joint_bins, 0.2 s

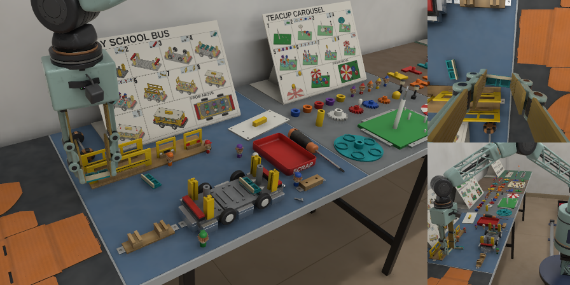R joints 45 54 62 0 63 -131, 734 -710 93, 1 -1 -100, 100 -8 1, 51. Torso joints 22. Base. Camera 860 -19 579, -44 -72 -54, -86 51 2

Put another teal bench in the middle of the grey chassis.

129 113 149 127 122 163 62 128 128 128 128
